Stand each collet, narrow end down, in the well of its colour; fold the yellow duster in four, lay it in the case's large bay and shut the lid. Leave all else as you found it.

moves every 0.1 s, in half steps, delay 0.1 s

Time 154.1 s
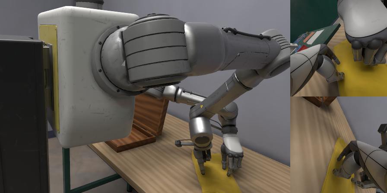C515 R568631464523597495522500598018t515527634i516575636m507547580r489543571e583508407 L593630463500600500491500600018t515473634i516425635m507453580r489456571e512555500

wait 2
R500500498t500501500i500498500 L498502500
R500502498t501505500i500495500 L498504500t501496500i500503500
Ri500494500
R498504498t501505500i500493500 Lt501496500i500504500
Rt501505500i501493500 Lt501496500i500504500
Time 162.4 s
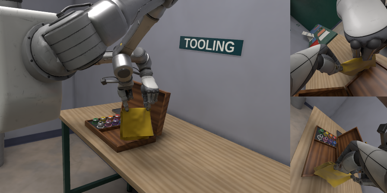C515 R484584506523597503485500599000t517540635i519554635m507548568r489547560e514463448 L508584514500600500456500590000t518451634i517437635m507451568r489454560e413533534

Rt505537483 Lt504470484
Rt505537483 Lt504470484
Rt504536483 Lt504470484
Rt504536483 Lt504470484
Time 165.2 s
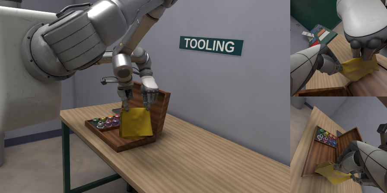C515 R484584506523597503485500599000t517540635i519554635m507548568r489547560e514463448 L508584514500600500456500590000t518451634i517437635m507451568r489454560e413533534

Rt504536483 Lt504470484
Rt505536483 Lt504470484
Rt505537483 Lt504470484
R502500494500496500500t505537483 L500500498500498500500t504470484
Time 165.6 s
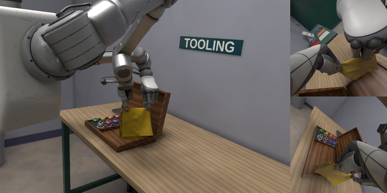C515 R484584506523597503485500599000t517540635i519554635m507548568r489547560e514463448 L508584514500600500456500590000t518451634i517437635m507451568r489454560e413533534

R509502489500488500500t504536483 L502502502502494498500t504470484
R517508483500478502500t504536483 L504506506502488496500t504470484
R524512478500470502500t505536483 L507510510502484496500t504470484
R519522485500470502500t505537483e548530476 L501522516502484496500t504470484
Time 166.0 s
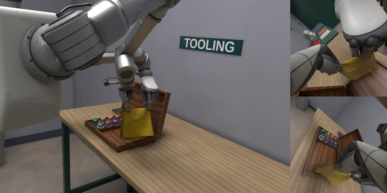C515 R486585504522597506474500597000t517540635i519554635m507548568r489547560e519464444 L509585515501600500451500587000t518451634i517437635m507451568r489454560e411535535

R504538504500478502500t504537483e536550499 L490538527504488496500t504470484
R486550523500486502500t504537483e510558525 L477550536502492498500t504470484
R471552536t504536483e487556543 L469552540t504470484
R463550541t504536483e475556548 L463550543t504470484
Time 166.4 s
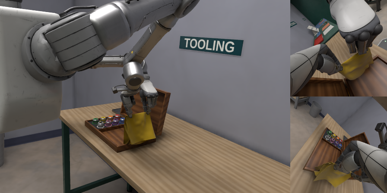C515 R487594507520598509460500592000t517540635i519553635m507548568r489547560e523474447 L506594522503600502444500583000t518451634i517437635m507451568r489454560e406539535

R461550543t504537483 L461550543t504470484
R461550543t504537483 L461550543t504470484
R463550545t504536483 L461550545t504470484
R463550545t504536483 L463548547t504470484
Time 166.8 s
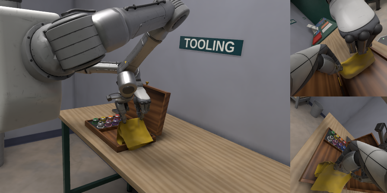C515 R479605516520598508460500592000t517540635i519553635m507548568r489547560e515485457 L499605531503600502444500583000t518451634i517437635m507451568r489454560e400544536

R463548545t504536483 L463548545t504470484
R465546543t504537483 L465546543t504470484
R467542539t504537483e464554529 L467544539t504470484
R469540536t504536483e479564520 L470540534t504470484
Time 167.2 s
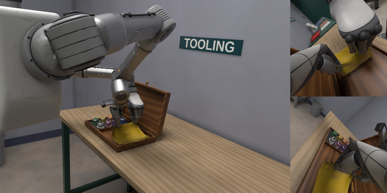C515 R471615526520598508460500592000t517540635i519553635m507548568r489547560e506496465 L491615541503600501444501583000t518451634i517437635m507451568r489454560e397549535

R472540534t504536483e489570513 L470540532t504470484
R474538532t504536483e494570506 L474538532t504470484
R478536530t504537483e487562509 L476534530t504470484
R482526521t504537483e481542509 L482526521t504470484e516502493
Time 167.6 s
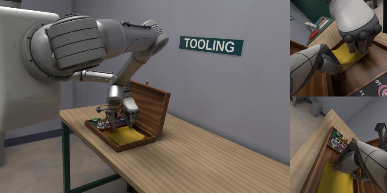C515 R465624534520598508461500592000t517540635i519553635m507548568r489547560e504509467 L486624549503600501444501583000t518451634i517437635m507451568r489454560e397552534

R491512509t504536483e488522505 L489512509t504470484
Rt504536483 Lt504470484
Rt504536483 Lt504470484
Rt504537483 Lt504470484
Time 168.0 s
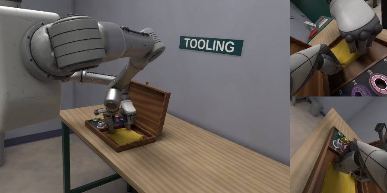C515 R464627536520598509460500592000t517540635i519553635m507548568r489547560e503511467 L484627551503600502444500583000t518451634i517437635m507451568r489454560e397551534

Rt504537483 Lt504470484
Rt504536483i506468482 Lt503471485
Rt503527488i504478488m500500502r500499502 Lt502481490i504521491m500500502r500501502
R498496498t500506496i500500498m500500506r500499505 L498496498t499503498i501503498m500502505r500502506
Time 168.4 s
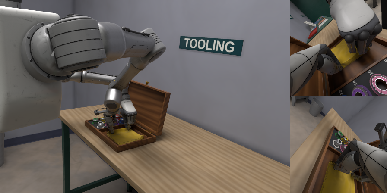C515 R464627536520598509460500592000t517540635i519553635m507548568r489547560e503511467 L484627551503600502444500583000t518451634i517437635m507451568r489454560e397551534

Rt498489499i498519501m500497509r500497510 L498494498t496520501i499490501m499501507r500503508
R498494498t498486499i498521500m500499508r500497507 L498494498t496523501i498486501r500502507
R498492498t498485500i498519500m500499504r500499505 L498492500t497519501i499487502m500500503r500500506
R498488500t499493500i499507500m500500502r500500502e500502500 L496488500t499507500i500495501m500500502
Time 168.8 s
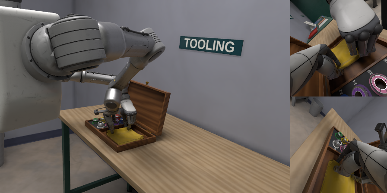C515 R463626537520598509460500592016t515528634i517574635m507547578r489543570e502510468 L483626552503600502444500583019t515473634i516425635m507452575r489457570e397551534

R498472500t500499500i500501500m500500502e512492497 L496470500i500499500m500500502
R498454500i500498500e508476497 L496452500m500500502
R498450498e500464500 L498440500m500500502
R498456496e498466500 L498436498m500500502
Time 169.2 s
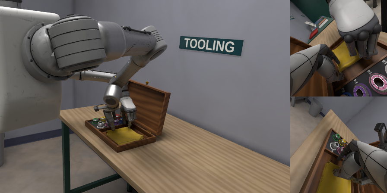C515 R463620538520598509460500592018t515527634i517575635m507546580r489543571e504506467 L483620552503600502444500583020t514475634i516424635m507453577r489456572e394547537

R500458494500502500500e502470498 L500426498500490500500m500500502
R501460492500506502500 L502416500500478500500m500500502
R513468483500514504500 L508402501498468500500
R524472470500522506500 L512392503498464498500
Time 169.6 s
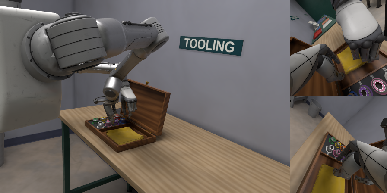C515 R463611537520598509463499593018t515527634i517575635m507546580r489543571e507500465 L483604553503600502436500577020t514475634i516424635m507453579r489456572e387540541

R537474455500524506500 L516390505498462498500
R546474444500524506500 L519392509498460498500e489446517
R550474440500522504500 L521396511498460500500
R550476438498522504500 L523402512500460500500
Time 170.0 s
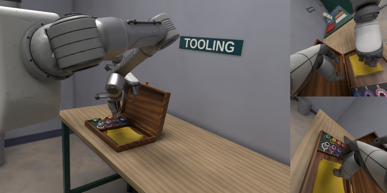C515 R472606526516598506482497598018t515527634i517575635m507547580r489543571e519497458 L487579556503600502415501553020t514475634i516424635m507453580r489456572e382529544

R548478440498520504500 L523412512500462498500
R548478438498518504500 L523418514500462498500
R550478438500518504500 L523428514498460498500
R550478438500520504500 L523438514498460498500
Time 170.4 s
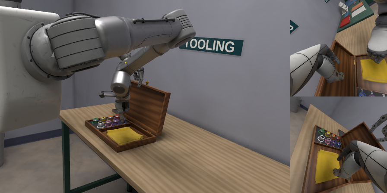C515 R482601514513599504496497600018t515527634i517575635m507547580r489543571e530494448 L492562559503600502404502527020t514475634i516424635m507453580r489456572e382520545

R552478440500520504500 L523450512500460500500
R550478440498520504500e539480451 L523456514500462500500
R550478440498522504500e536480449 L523466514500462498500
R550478440498524504500e538482445 L523474516500462498500
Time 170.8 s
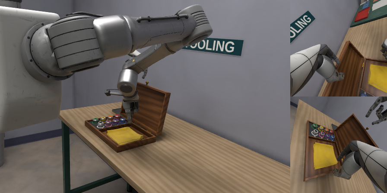C515 R492597504511599502509497600018t515527634i517575635m507547580r489543571e539490437 L496553562503600501400502502020t514475634i516424635m507453580r489456572e385516546

R550478440500524506500e534486443 L521484514500460498500
R548478442500526506500e532486444 L521488516500460500500
R548478440498526506500 L521496514500460500500
R548476440498526506500 L521496516502462498500
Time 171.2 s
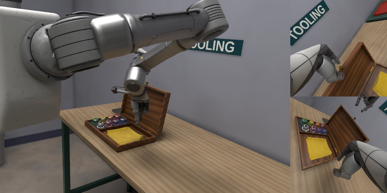C515 R502593492507600501527497596018t515527634i517575635m507547580r489543571e546487424 L501550566502600501404503474020t514475634i516424635m507453580r489456572e389514545

R548478442500524504500 L517502517502462498500
R548480442500522504500 L517504515500460500500e535502491
R550482440498518504500 L517506513500460500500e539498491
R550480438498516504500 L515508511500462500500
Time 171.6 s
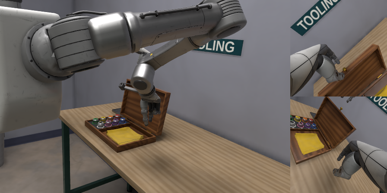C515 R512588480503600501543498590018t515527634i517575635m507547580r489543571e552484408 L505551570503600502415503448020t514475634i516424635m507453580r489456572e395514544

R546482441498514502500 L509512507500466498500
R544482447500512502500 L502512504502472498500
R533486459500510502500 L498520502502482500500
R522490470500508502500e502488466 L498526500
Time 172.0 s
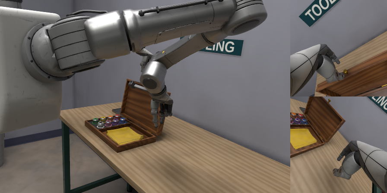C515 R522585468500600501551499586018t515527634i517575635m507547580r489543571e555481392 L507554572503600502429504430020t514475634i516424635m507453580r489456572e399517542

R509494485498506500500e499492490 L498522500
Re500498500
hold
hold
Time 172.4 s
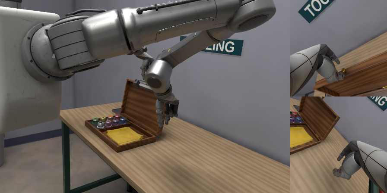C515 R524584465500600500554500584018t515527634i517575635m507547580r489543571e555480390 L507558572502600502430503429020t514475634i516424635m507453580r489456572e399519542

hold
hold
hold
R496500500 L496496500
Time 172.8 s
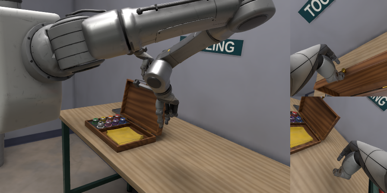C515 R524584465500600500554500584018t515527634i517575635m507547580r489543571e555480390 L507558572502600503430504429020t514475634i516424635m507453580r489456572e399518542

hold
R496498500
L496498498
hold
L496506498t501496500i500503500
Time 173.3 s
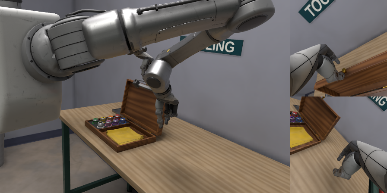C515 R524584466500600500554500584018t515527634i517575635m507547580r489543571e555480391 L507557572502600502430503429020t514475634i516424635m507453580r489456572e399518542

L498520498t501495500i500505500
L498532498t501495500i500505500
L498534498t501495500i500505500
L498528498i500505500
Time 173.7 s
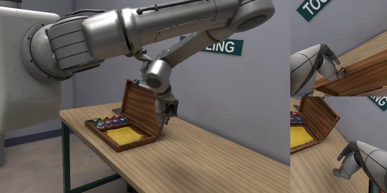C515 R524584466500600500554500584018t515527634i517575635m507547580r489543571e555480391 L507562572502600502430503429013t515469634i517429636m507453580r489456572e399522542

L498514498t501496500i500505500
Lt500496500i500505500
Lt501496500i501505500
Lt500501500i500504500
